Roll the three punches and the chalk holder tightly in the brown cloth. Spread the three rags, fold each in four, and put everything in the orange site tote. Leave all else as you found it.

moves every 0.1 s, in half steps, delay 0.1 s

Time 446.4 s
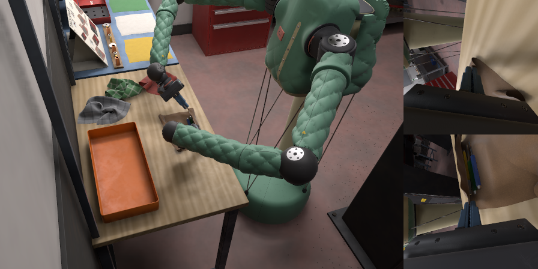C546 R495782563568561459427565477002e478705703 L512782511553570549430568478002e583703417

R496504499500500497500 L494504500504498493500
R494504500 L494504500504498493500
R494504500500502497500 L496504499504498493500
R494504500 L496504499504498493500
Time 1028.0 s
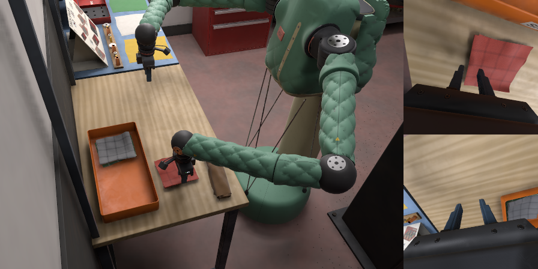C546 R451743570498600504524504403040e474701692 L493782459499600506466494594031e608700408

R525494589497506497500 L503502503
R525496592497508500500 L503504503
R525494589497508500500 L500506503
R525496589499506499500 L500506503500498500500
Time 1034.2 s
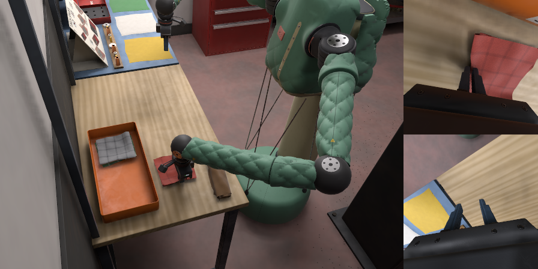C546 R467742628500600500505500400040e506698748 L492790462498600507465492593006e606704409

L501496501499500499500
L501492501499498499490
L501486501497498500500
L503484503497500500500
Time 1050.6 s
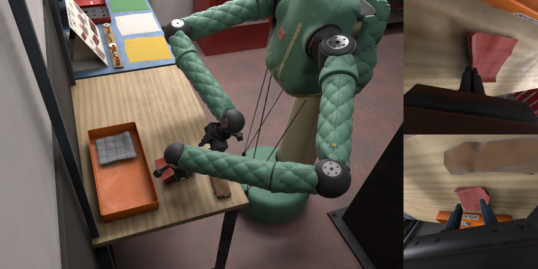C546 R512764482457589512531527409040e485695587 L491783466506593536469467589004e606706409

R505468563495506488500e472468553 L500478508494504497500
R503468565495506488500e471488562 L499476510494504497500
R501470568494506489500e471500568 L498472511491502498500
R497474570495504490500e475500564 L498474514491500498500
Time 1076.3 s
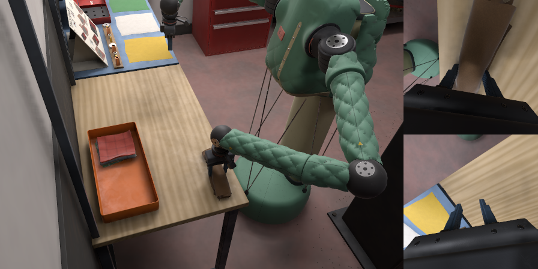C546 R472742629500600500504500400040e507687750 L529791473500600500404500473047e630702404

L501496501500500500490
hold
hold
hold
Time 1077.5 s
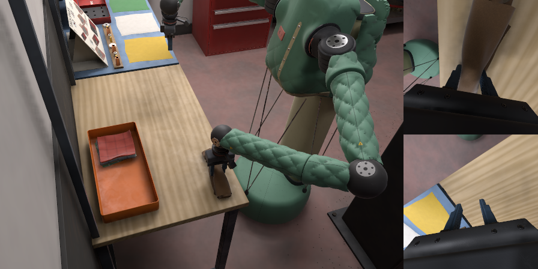C546 R472742629500600500504500400040e507687750 L529791473499600499404499473040e630702404

hold
hold
L501498501500500500490
hold
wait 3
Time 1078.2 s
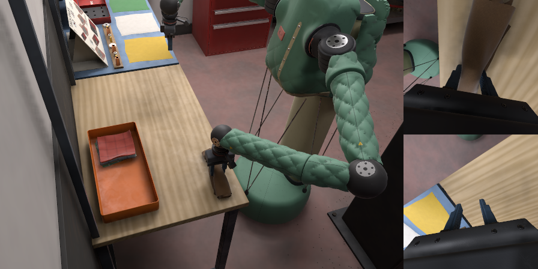C546 R472742629500600500504500400040e507687750 L529791473500600499404499473040e630702404

hold
hold
hold
hold
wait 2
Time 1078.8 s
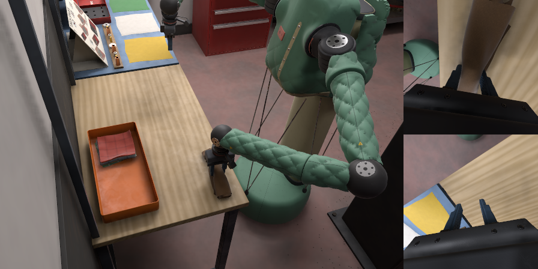C546 R472742629500600500504500400040e507687750 L529791473500600499404499473040e630702404

hold
hold
hold
hold
L503496500
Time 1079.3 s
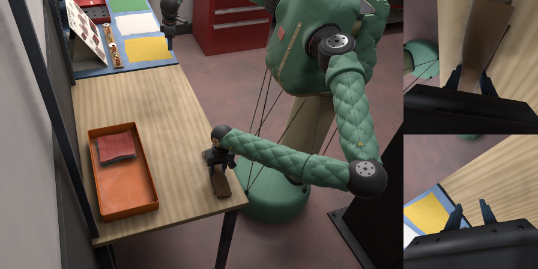C546 R472742629500600500504500400040e507687750 L529791473500600499404499473040e630702404

L500492500
L500488500
L500484500501502499490
L501480501501502499490
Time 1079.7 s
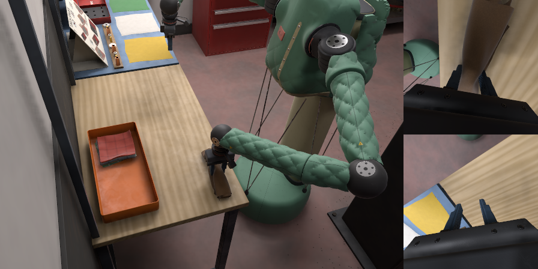C546 R472742629500600500504500400040e507687750 L529790473500600500404500473038e630702404

L501480501500500500490
L501482501
L500486500
L500490500
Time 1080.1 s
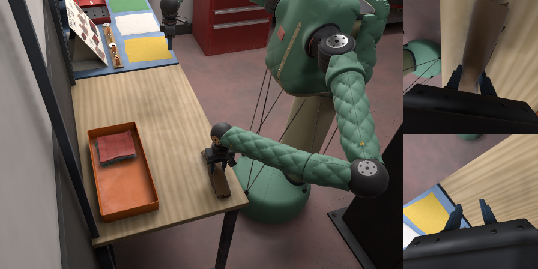C546 R472741629500600500504500400040e507687750 L529787473500600500404500474037e631701404

hold
L501492501
hold
hold
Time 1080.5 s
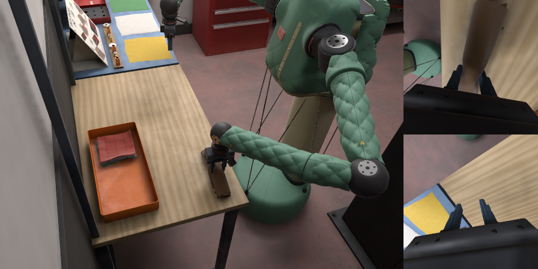C546 R472742629500600500504500400040e507687750 L529786473500600500404500474037e631701404

hold
hold
hold
hold
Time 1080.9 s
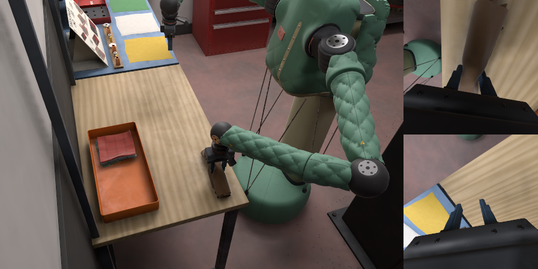C546 R472742629500600500504500400040e507687750 L529786473500600500404500474037e631701404

hold
hold
hold
L501496501500500500490
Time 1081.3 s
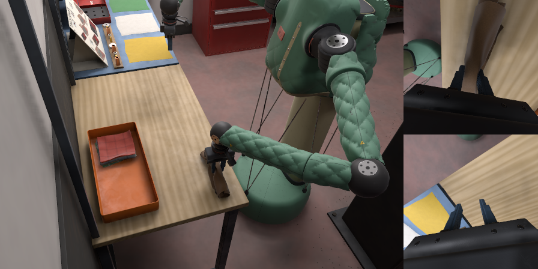C546 R472742629500600500504500400040e507687750 L529786473500600500404500474028e631701404

L501496501500500500490
L501496501500500500490
L501498501500500500490
L501500501500500500491
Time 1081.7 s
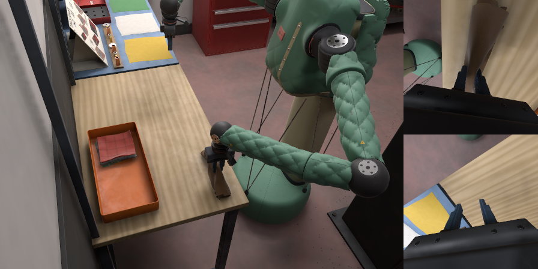C546 R472742629500600500504500400040e507687750 L529786473500600500404500474017e631701404

L501498501500500500492
L501498501500500500492
L501500501500500500492
hold
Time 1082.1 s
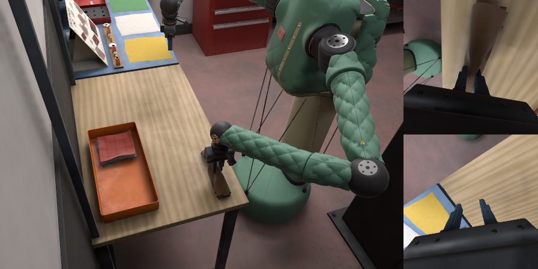C546 R472742629500600500504500400040e507687750 L528786473500600500404500474016e630701404

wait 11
L503498500
L503496500
L501494501
L501492501
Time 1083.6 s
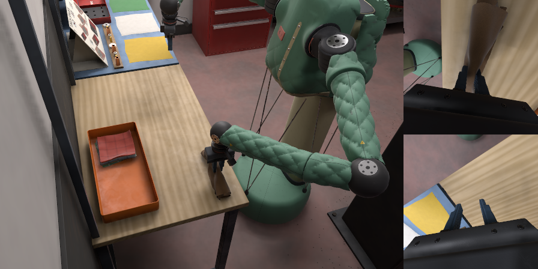C546 R472742629500600500504500400040e507687750 L529785473500600500404500474016e631701404

L500488500
L499484501
L500484503
L500484503
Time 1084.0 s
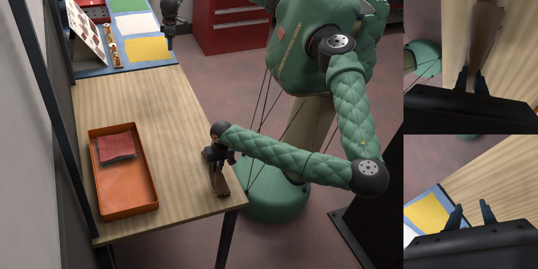C546 R472742629500600500504500400040e507687750 L528784473500600500404500474016e631700404

L500484500
L500484500
L501484501501498501500
L500484503
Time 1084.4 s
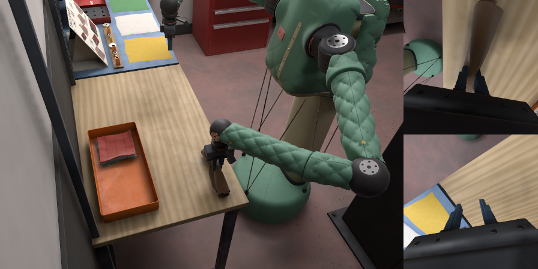C546 R472741629500600500504500400040e507687750 L528782472500600500404500474016e631700404

L499486501
L499488501
L501490501
L501490501
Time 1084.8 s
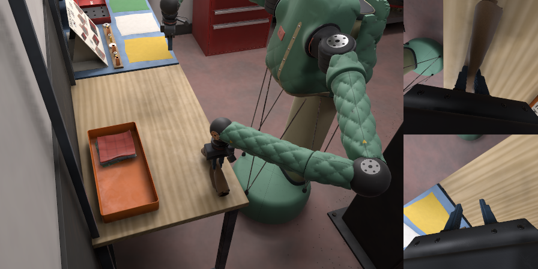C546 R472741629500600500504500400040e507687750 L527780473500600501404500473016e631699404

hold
hold
hold
hold
hold
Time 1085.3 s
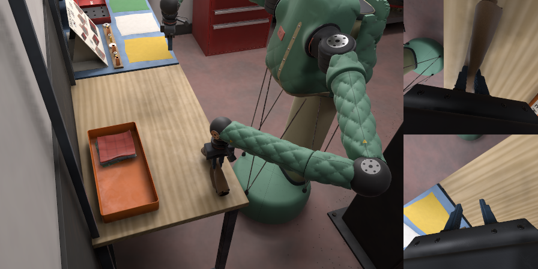C546 R472742629500600500504500400040e507687750 L527780472500600501404500473016e631699404

hold
hold
hold
hold
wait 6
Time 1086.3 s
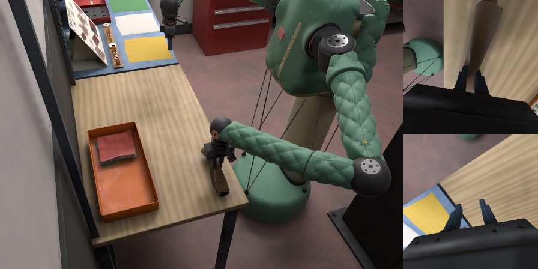C546 R472742629500600500504500400040e507687750 L527780472500600501404500473016e631699404

hold
L501492501
L499486501
L494476500
L490470499
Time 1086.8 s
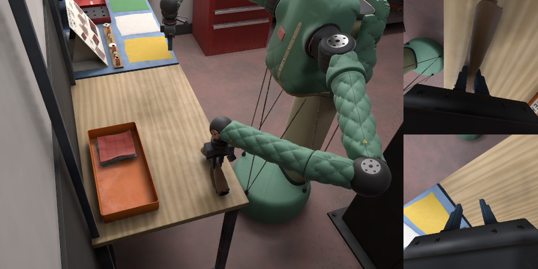C546 R472742629500600500504500400040e507687750 L527778472500600501404500473016e631699404

L487462499497500500500e477492501
L484460499e476488500
L483460498
L481462497500498500500
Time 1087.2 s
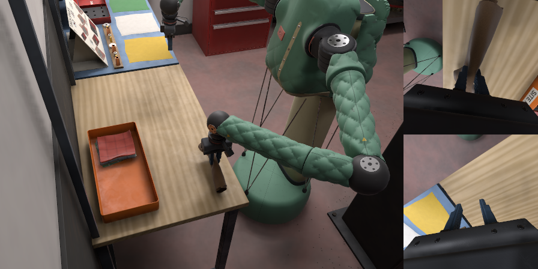C546 R472742629500600500504500400040e507687750 L524772472500600500404500473016e629697404

L479466497
L474470496
L470472495
L468474493
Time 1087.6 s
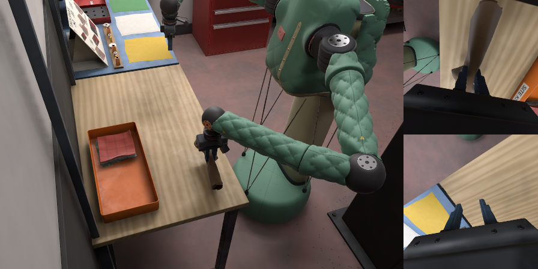C546 R472742629500600500504500400040e507687750 L519766471500600500404500472016e626696404

L468476493
L467476495
L467474495
L468476493
